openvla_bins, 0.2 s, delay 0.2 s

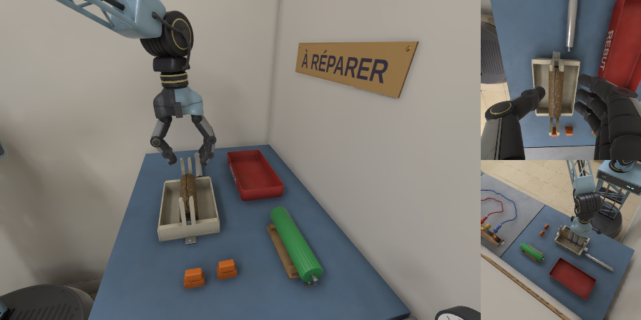R -141 -15 586, 4 88 48, 97 -14 18, 58, tips 0 -42 176, 30 40 178, 0 39 178, -30 39 178. Camera 405, 2 -89 -46

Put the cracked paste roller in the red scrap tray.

128 154 131 128 128 128 97 128 128 128 128 128 128 128 128 128 128 128 128
